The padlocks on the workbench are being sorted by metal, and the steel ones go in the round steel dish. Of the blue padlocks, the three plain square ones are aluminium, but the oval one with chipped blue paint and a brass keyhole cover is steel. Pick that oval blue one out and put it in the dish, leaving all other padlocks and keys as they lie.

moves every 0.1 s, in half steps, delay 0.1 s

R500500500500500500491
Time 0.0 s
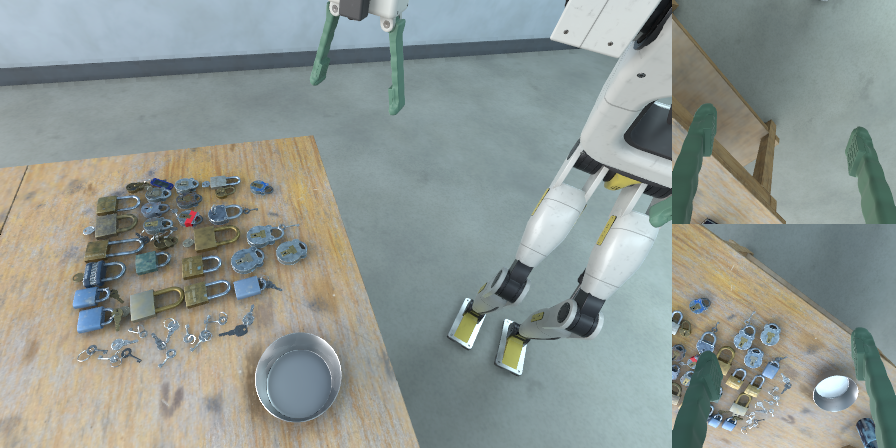C551 R512575374500600500586500449124e546481438 L620579310500600500586500449124e689482287

R492508505500506502500
R479522512498514504482
R464540523498522506500
R452554530497530508491
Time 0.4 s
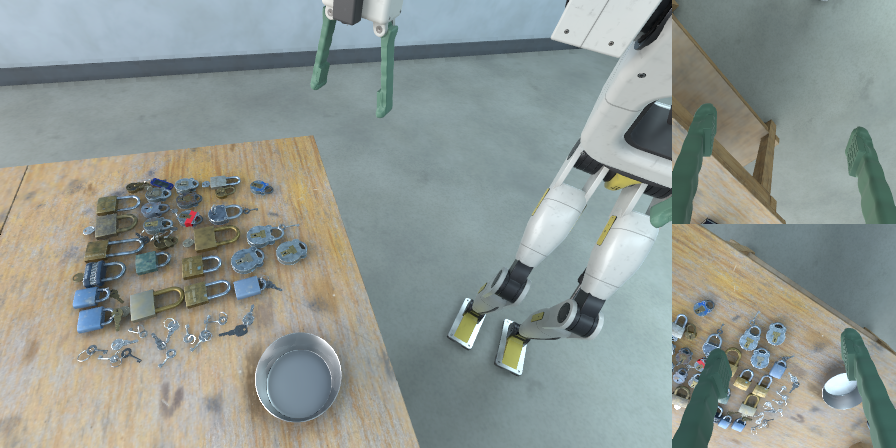C551 R509578376498600499582501443106e545483439 L621579310500600500586500449124e689482287

R445560534497536510500
R443560534495536510489
R443560534495536512500
R443562536497536512489
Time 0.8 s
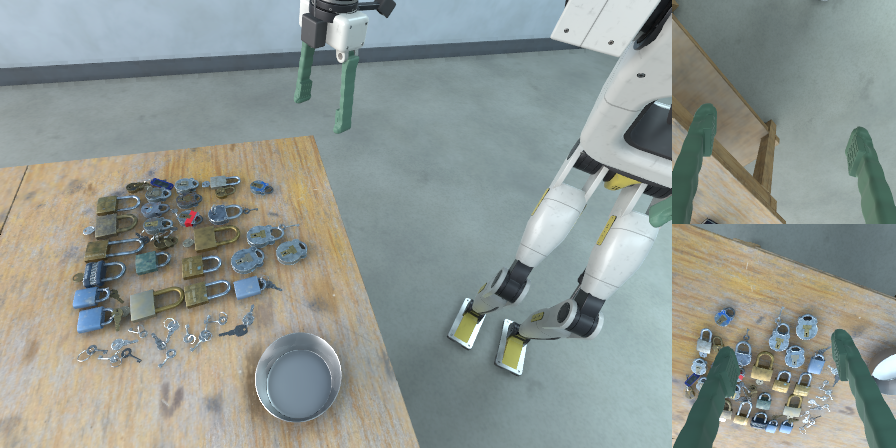C551 R497591383492600498565504424088e540492445 L620579310500600500586500449124e689482287

R443562536497536512500
R443562536497536512490
R443560534497536512500
R443560534497538512489
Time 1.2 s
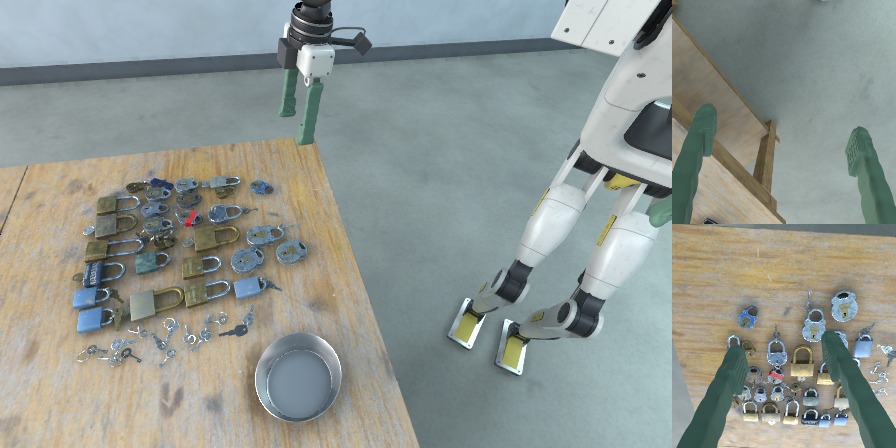C551 R485604391484599499541506409071e535503449 L620579310500600500586500449124e689482287

R443560536495536512500
R445562536495536510489
R445564534497536510500e484540499
R447566532497536512500
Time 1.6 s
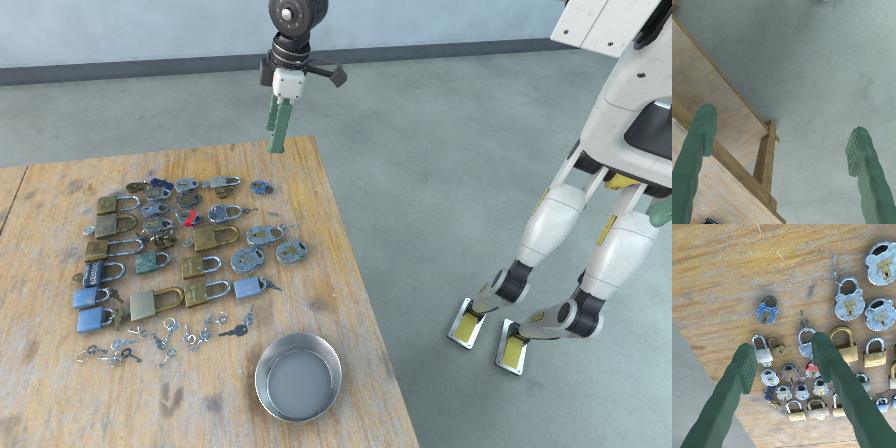C551 R473617398477597501515505401052e531513451 L620579310500600500586500449124e689482287

R452568528497536512500
R458574527497538512500
R466574520497534512500
R477568514497530510500
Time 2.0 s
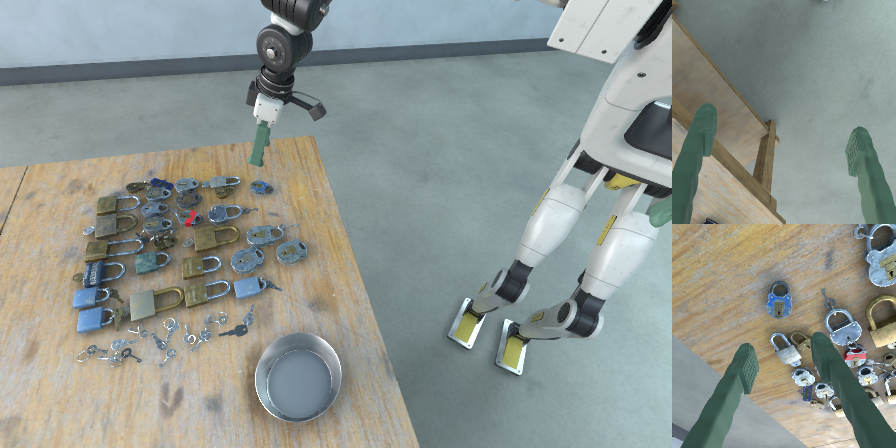C551 R463633405471596507487503401052e528523449 L620579310500600500586500449124e689482287

R483562509497526510500
R492556503497518508500
R496546500498510504500e493528491
R498526498498504502500e498522502
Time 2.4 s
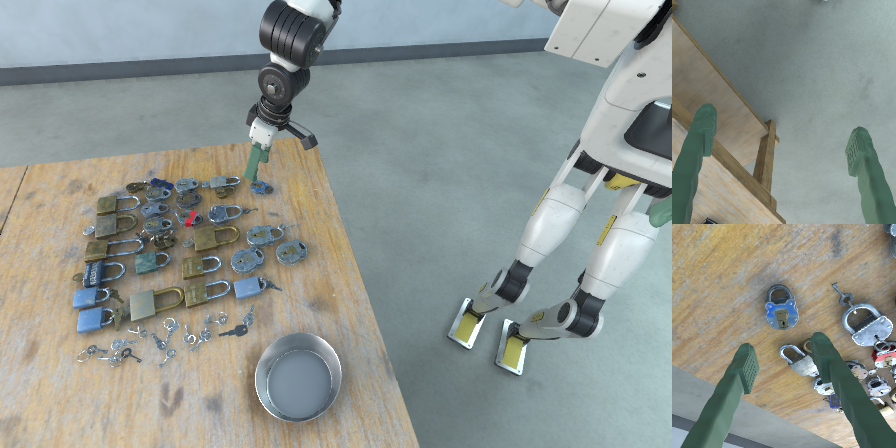C551 R460645406468594510471501404052e525529445 L620579310500600500586500449124e689482287

Re500516506
R500500500
hold
R500502500
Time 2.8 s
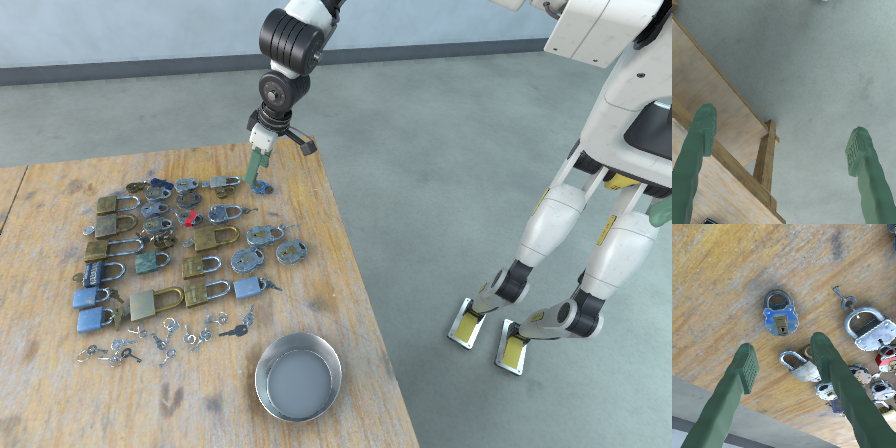C551 R460648406467594510470500405052e524533445 L620579310500600500586500449124e689482287

R500516500
R500532500e495512490
R500544500e493522487
R500546500e493528489
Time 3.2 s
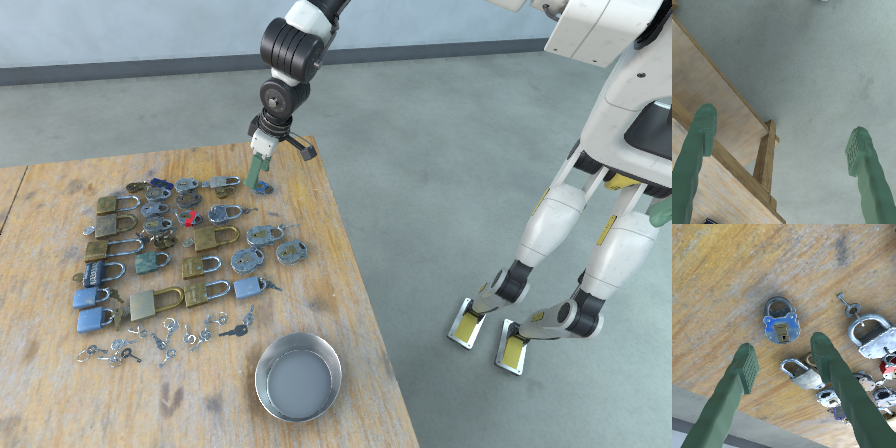C551 R460652406467594510470500405052e524534444 L620579310500600500586500449124e689482287

R500536500e494524494
R500524500e498514498
R500512498e498506498
Re498506500
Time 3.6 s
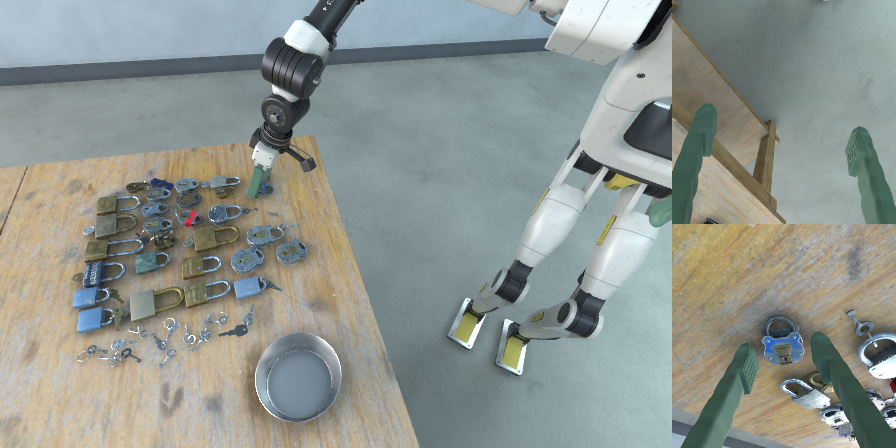C551 R460659406467594510470500405052e523538441 L620579310500600500586500449124e689482287

R500500500
R500500502500502500479
R500500500
hold
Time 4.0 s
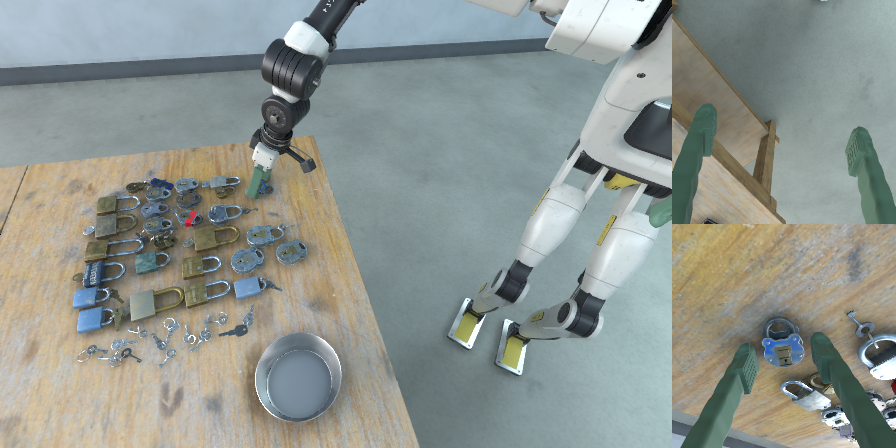C551 R460659406467594511469500405052e523539441 L620579310500600500586500449124e689482287

hold
hold
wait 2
R500500500500500500491
hold
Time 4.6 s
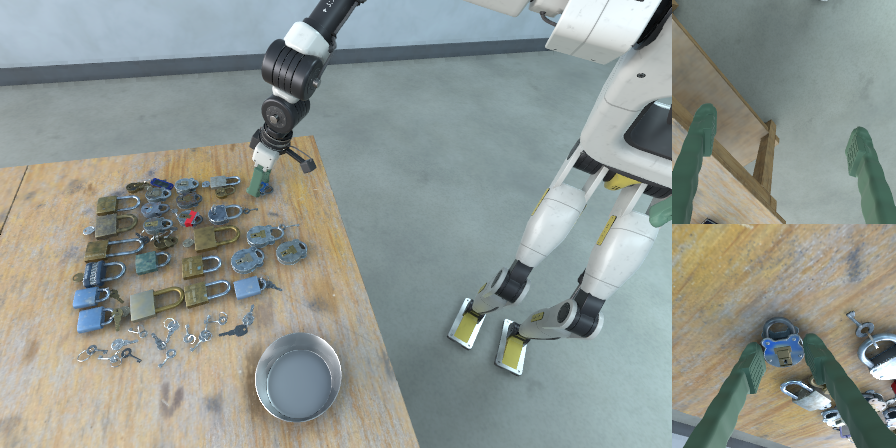C551 R460659406467594511469500405038e523539441 L620579310500600500586500449124e689482287

hold
hold
hold
R500478500
R502456496500498500500
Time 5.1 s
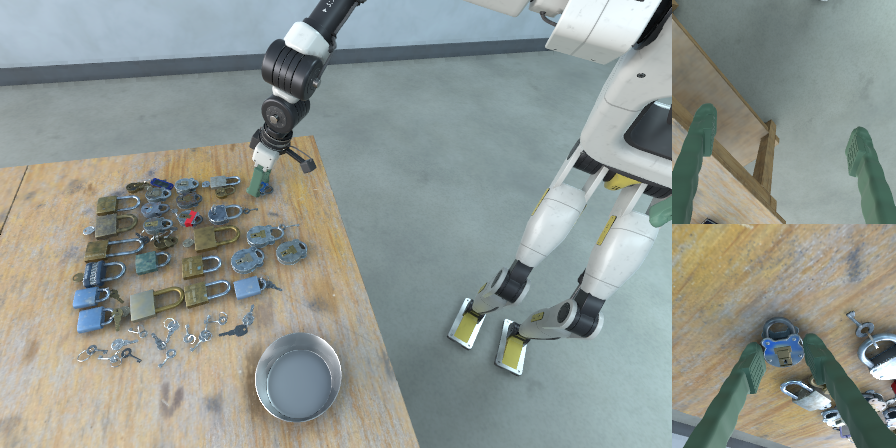C551 R460659406467594511469500405038e523539441 L620579310500600500586500449124e689482287

R508444473500496500500
R514444445502490500500
R522460415502480500500
R528480398502472500500
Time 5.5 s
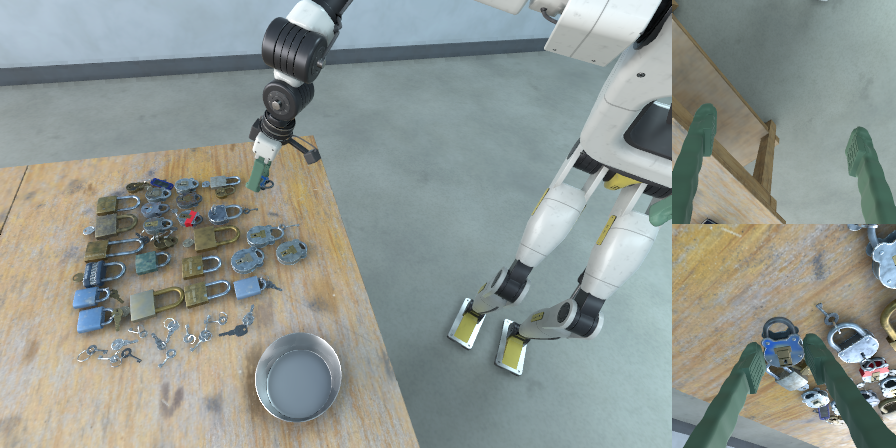C551 R462648398466594509475500403038e523536443 L620579310500600500586500449124e689482287

R530492392500468500500
R530492392498466498500
R532492394498466498500
R532490392500468500500
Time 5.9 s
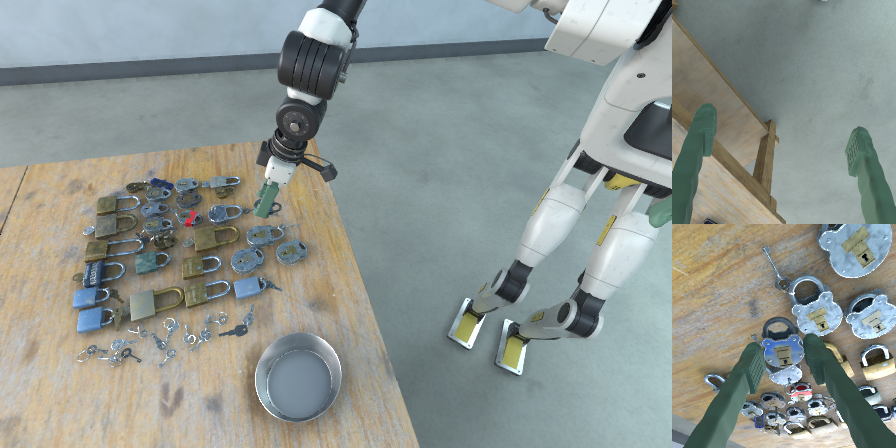C551 R469646375466594501498500400038e521530430 L620579310500600500586500449124e689482287

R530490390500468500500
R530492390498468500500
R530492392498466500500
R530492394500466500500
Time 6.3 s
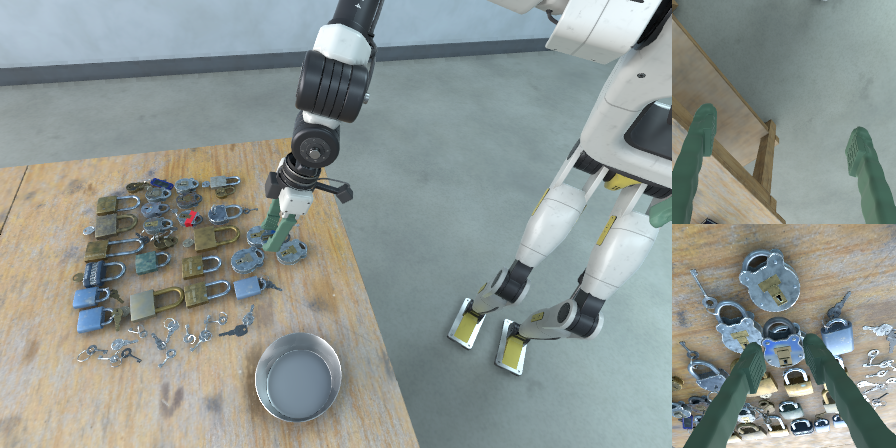C551 R476644352466594493522500402038e520526415 L620579310500600500586500449124e689482287

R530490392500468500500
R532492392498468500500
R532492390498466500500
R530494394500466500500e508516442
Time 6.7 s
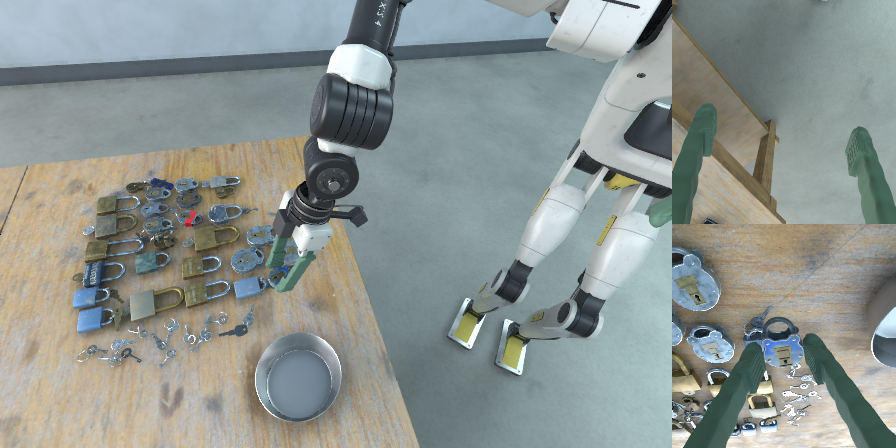C551 R482643329469594485545501411038e522524399 L620579310500600500586500449124e689482287

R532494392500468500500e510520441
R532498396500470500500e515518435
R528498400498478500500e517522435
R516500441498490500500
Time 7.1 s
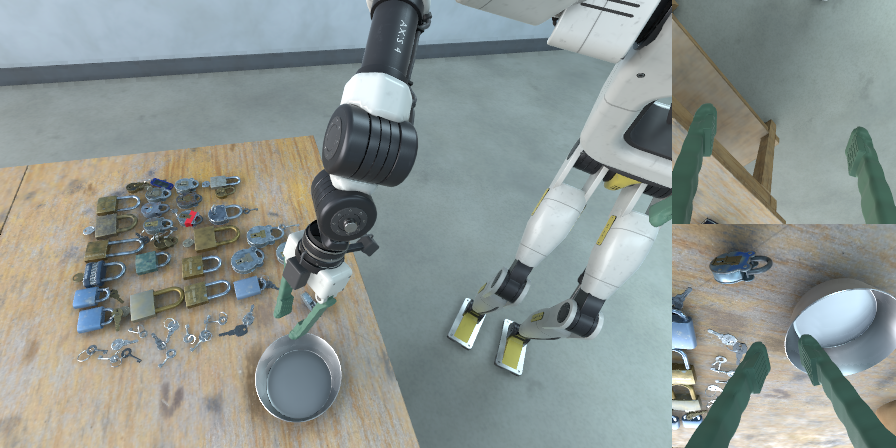C551 R489642306473594479564501424029e525527385 L620579310500600500586500449124e689482287

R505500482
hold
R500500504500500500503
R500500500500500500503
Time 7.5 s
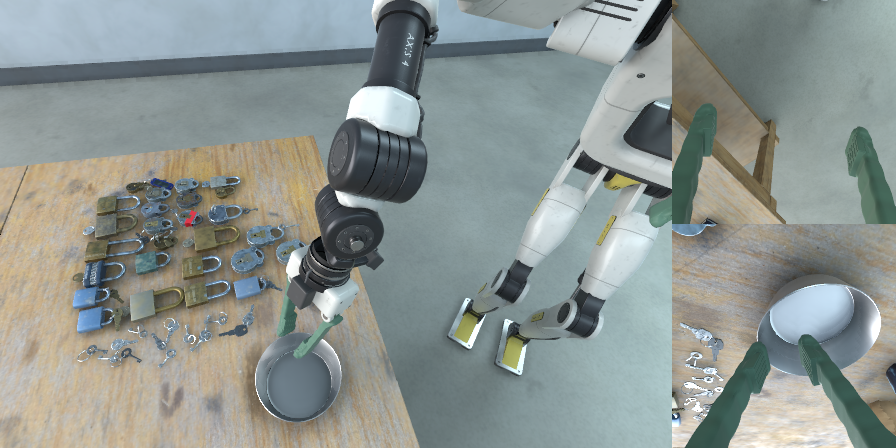C551 R491642301474594477566500425029e527529380 L620579310500600500586500449124e689482287

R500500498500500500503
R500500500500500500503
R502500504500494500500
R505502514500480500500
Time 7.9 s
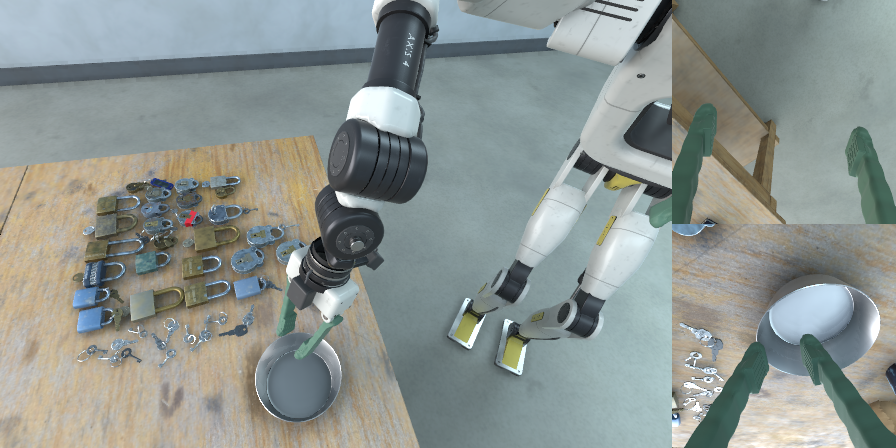C551 R491642301474594477567500425032e527529380 L620579310500600500586500449124e689482287

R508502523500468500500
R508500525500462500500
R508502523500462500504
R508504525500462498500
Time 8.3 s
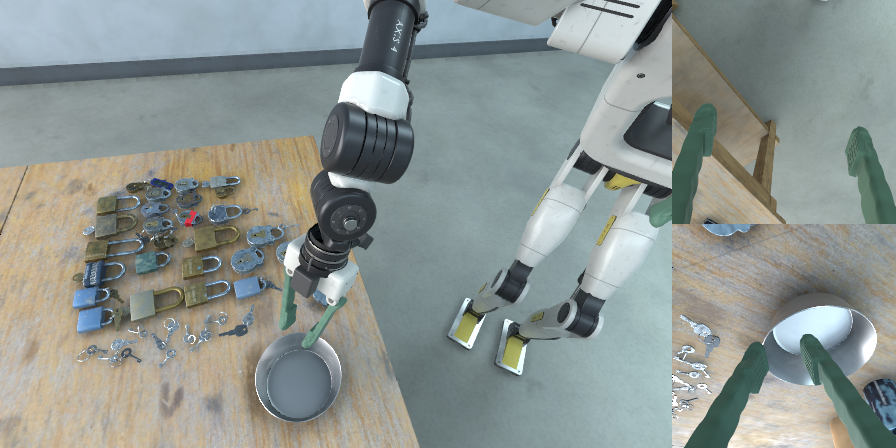C551 R492642306480594472582501443035e524527387 L620579310500600500586500449124e689482287

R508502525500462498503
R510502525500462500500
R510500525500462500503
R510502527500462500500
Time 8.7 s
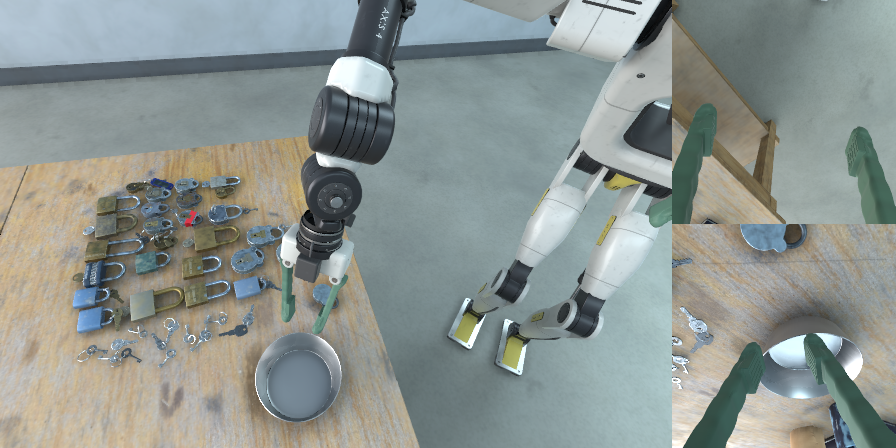C551 R494642311488594468595501468041e523526394 L620579310500600500586500449124e689482287

R510502527500462498500
R508502525500462498500
R508502525500462500505
R510502525500462500500
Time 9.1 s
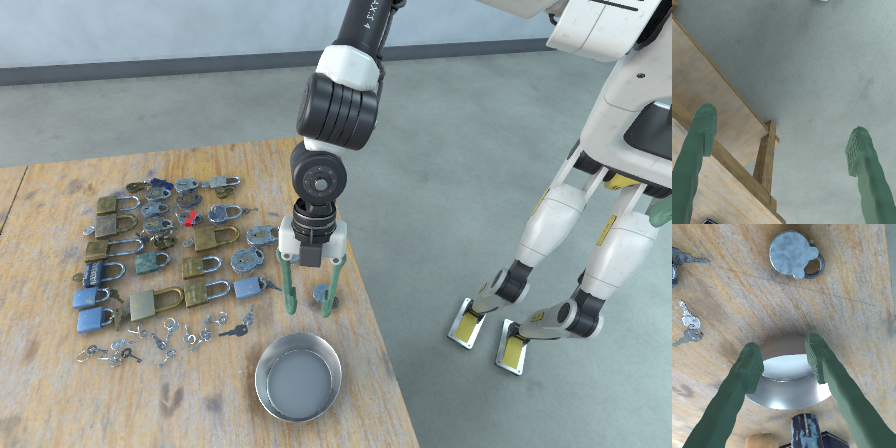C551 R496643316498594466600500496045e522526400 L620579310500600500586500449124e689482287

R510502527500462500503
R508502525500462500500
R508502527500462500500
R510502525500462498500
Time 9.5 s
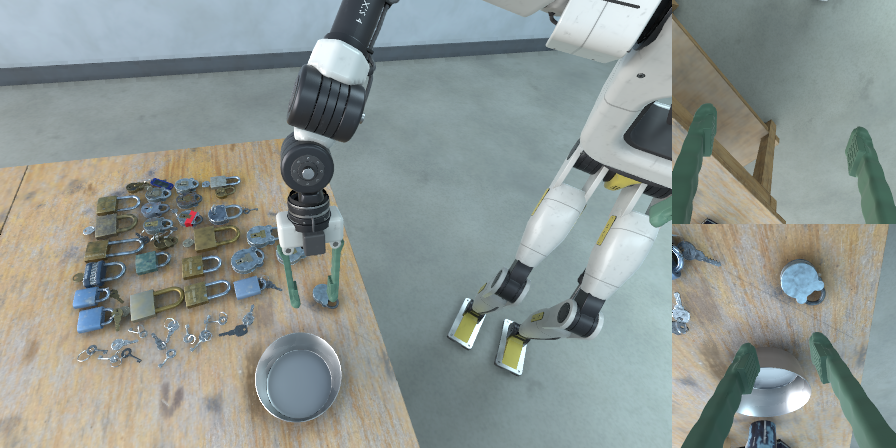C551 R498643322508594467597501525050e521525403 L620579310500600500586500449124e689482287

R510502525500462498500
R508504525500462500500
R508506527500464500503
R510508527500464500500
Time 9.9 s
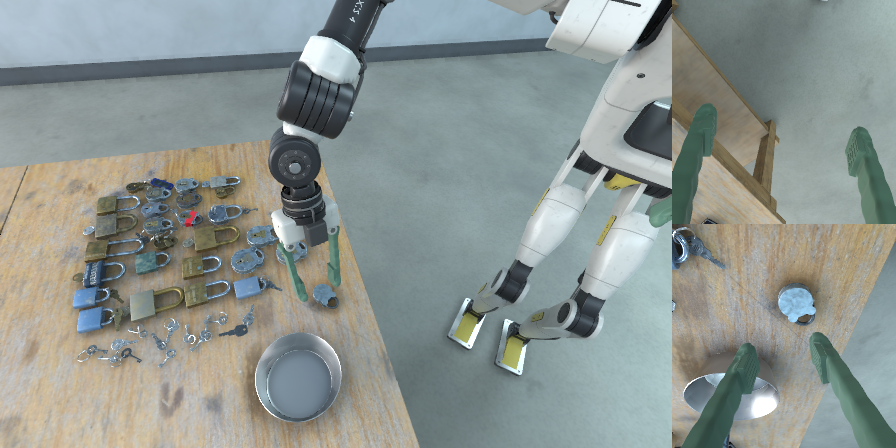C551 R500644327517594470586500551050e522524403 L620579310500600500586500449124e689482287

R508512523500464500500
R507516517502470500500
R505518512502478500500
R502510504
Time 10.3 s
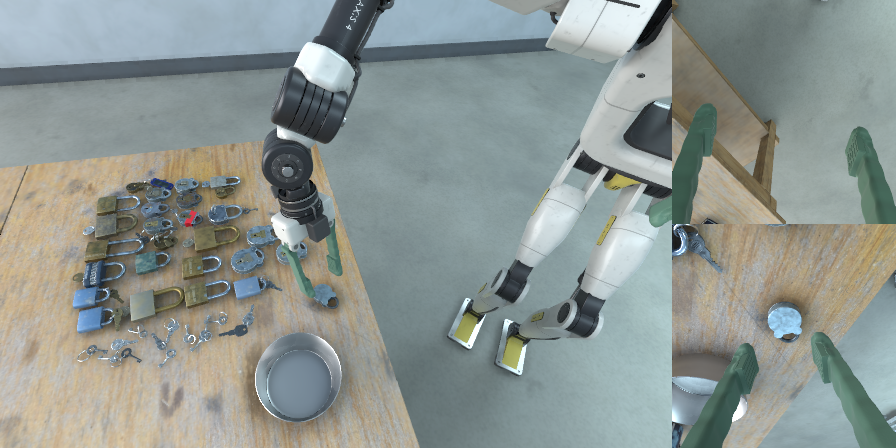C551 R502647332524594476571500570053e522524400 L620579310500600500586500449124e689482287

hold
R500500500500500500500
hold
R500506500
R502524500
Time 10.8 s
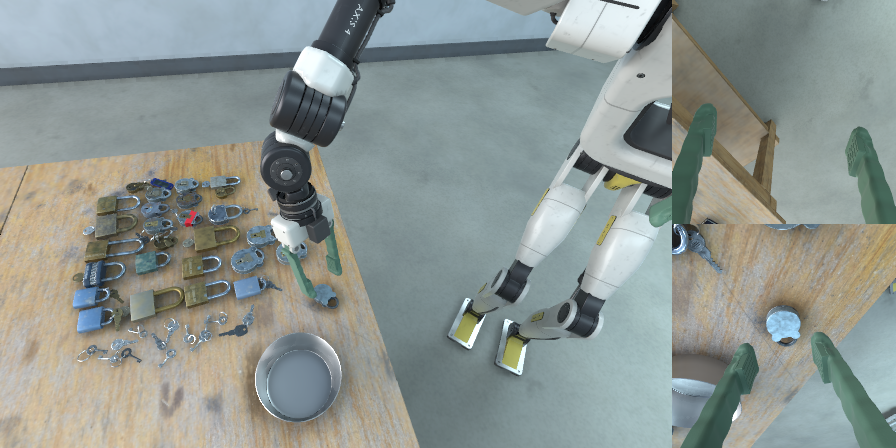C551 R502647332524594476569500572053e522524399 L620579310500600500586500449124e689482287

R502538500
R502546500
R500542500
R502532500
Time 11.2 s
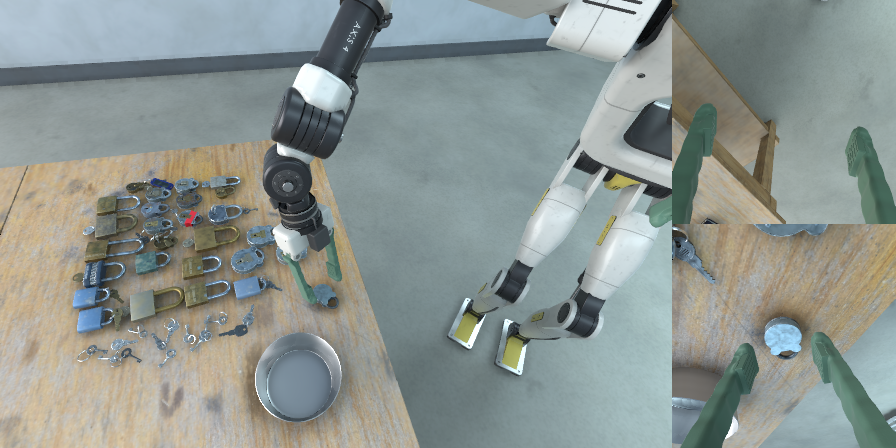C551 R502654332525594477569500572053e522529397 L620579310500600500586500449124e689482287

R500520500
hold
R500502500
R500500500500500500478
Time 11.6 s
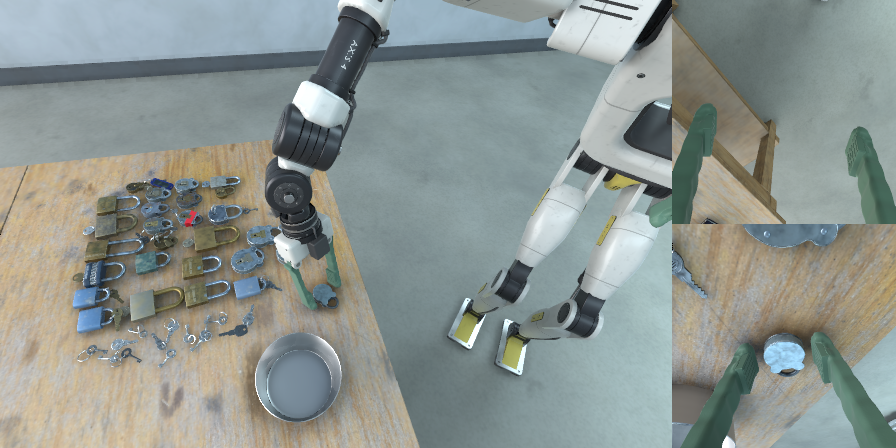C551 R502659332525594477569500572053e521533395 L620579310500600500586500449124e689482287

hold
hold
hold
hold
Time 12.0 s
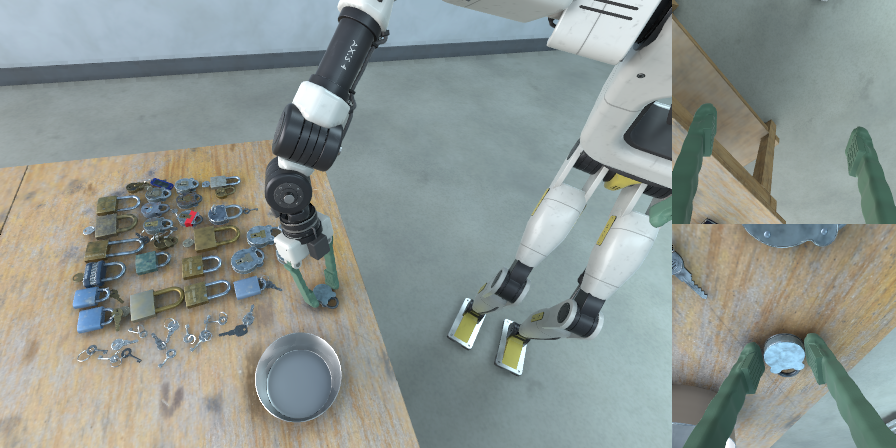C551 R502659332525594477569500572039e521533395 L620579310500600500586500449124e689482287

hold
hold
R500500500500500500490
hold
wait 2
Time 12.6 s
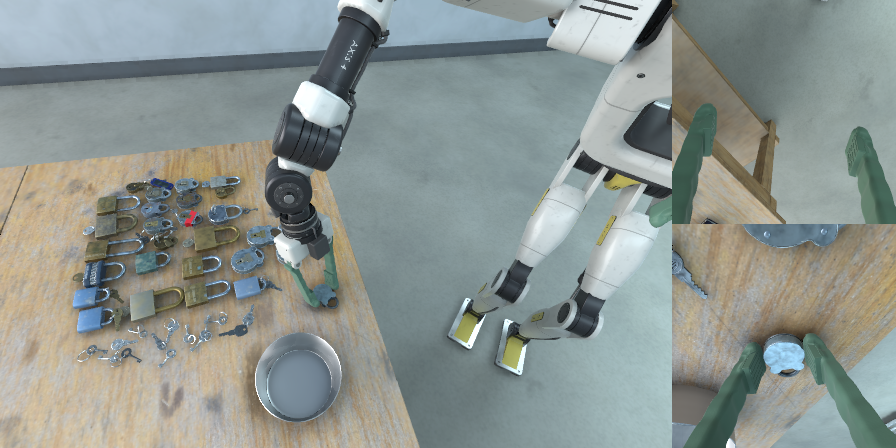C551 R502659332525594477569500572038e521533395 L620579310500600500586500449124e689482287

hold
R500478500
R500454500500502500500
R500432498500514500500
R499424490500528498500
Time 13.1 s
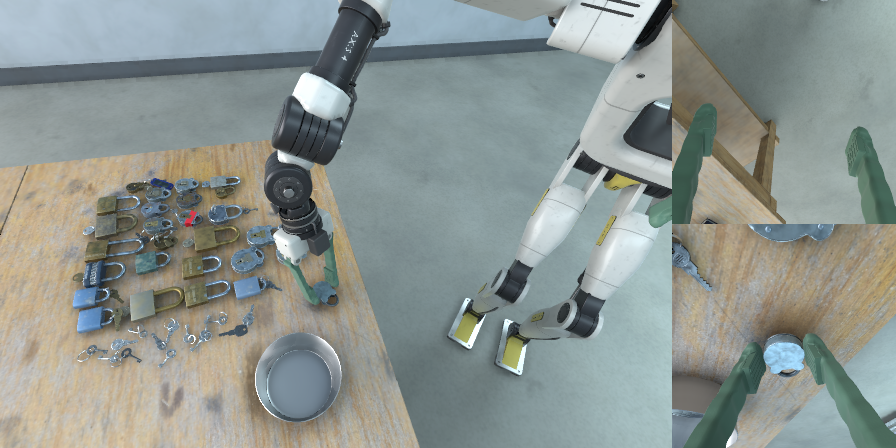C551 R502655332524594476570500572038e521529397 L620579310500600500586500449124e689482287

R493436463500536498500
R487462435500538498500
R482486416500538500500
R480496412500538500500
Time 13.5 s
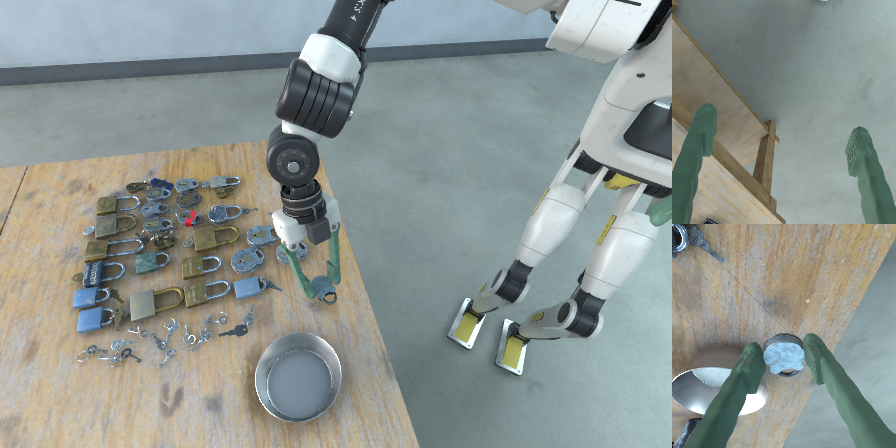C551 R501642325518594471585500553038e522523400 L621579310500600500586500449124e689482287

R480498412500538502500
R480498412498538502500
R480498412498538502500
R482500416498534500500
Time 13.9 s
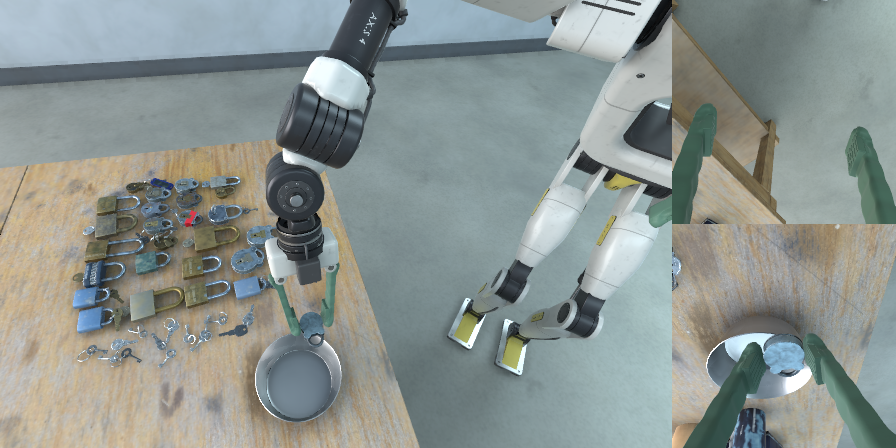C551 R497642306510594467596500527038e524527388 L620579310500600500586500449124e689482287

R485500431500520500500
R490500449500508502500
R496498472
hold
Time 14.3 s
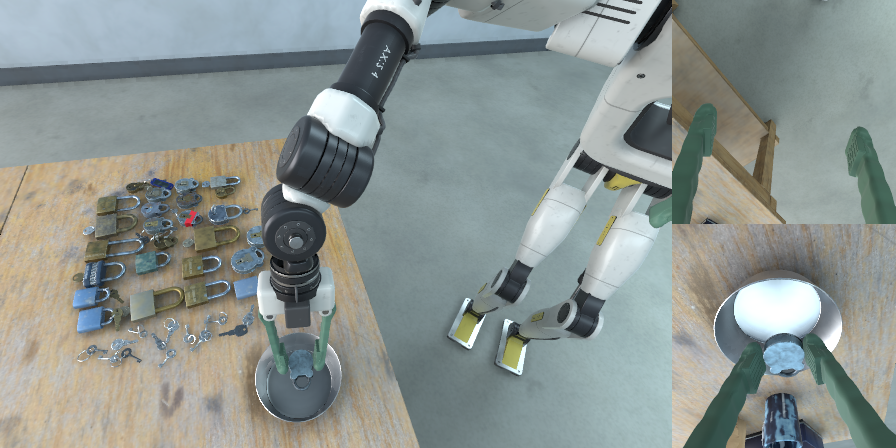C551 R494642291504594466599499511038e528532375 L620579310500600500586500449124e689482287

hold
hold
R498516502
R496536502
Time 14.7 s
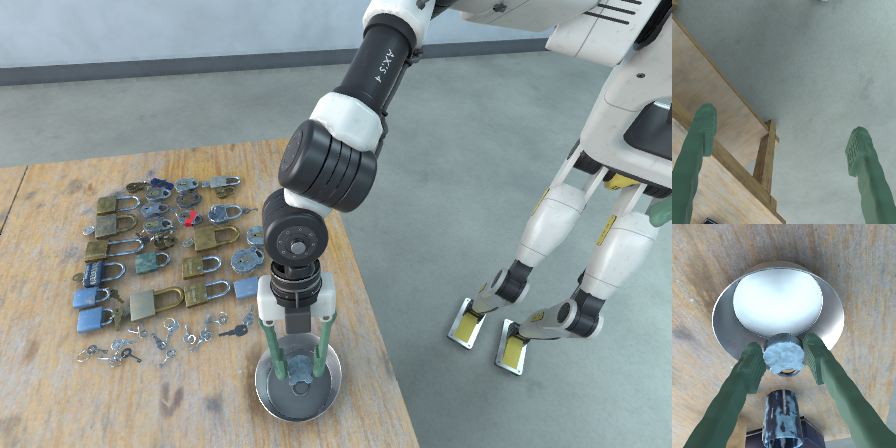C551 R494642290504594466599500511038e528532375 L620579310500600500586500449124e689482287

R496552502
R498558502
R498552502
R500540500
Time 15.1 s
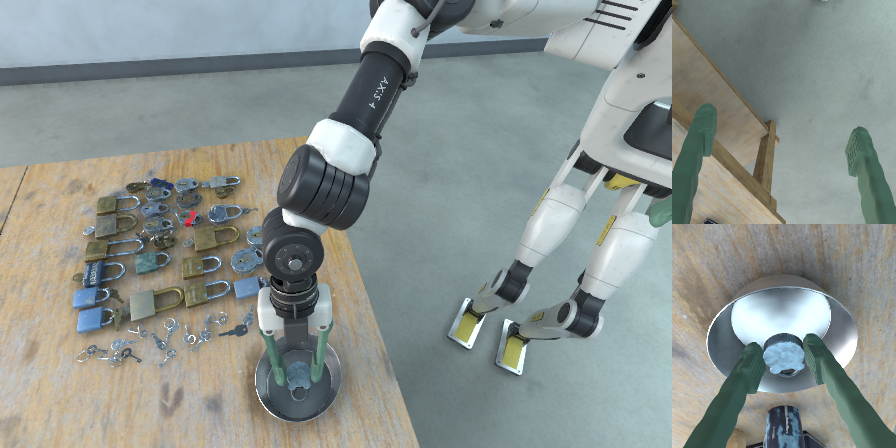C551 R493651290504594466599500511038e529539372 L620579310500600500586500449124e689482287

R500524500
R500516502
R500508500
hold
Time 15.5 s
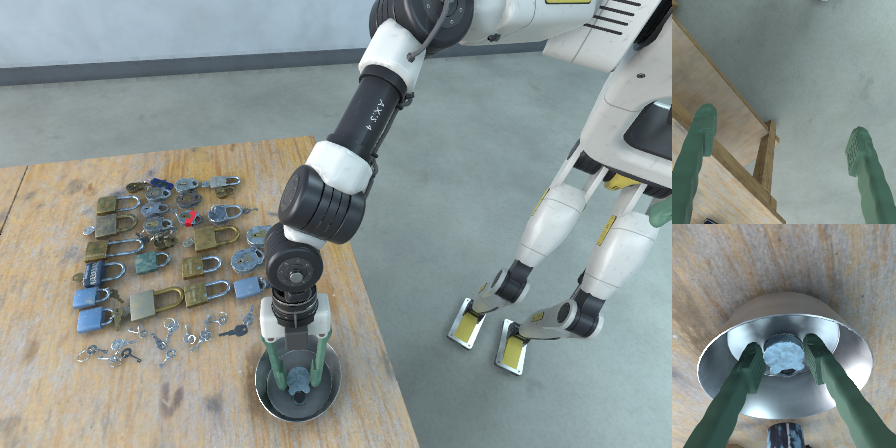C551 R493658291503594466599500511038e529544371 L620579310500600500586500449124e689482287

hold
hold
R500500500500500500514
hold
hold
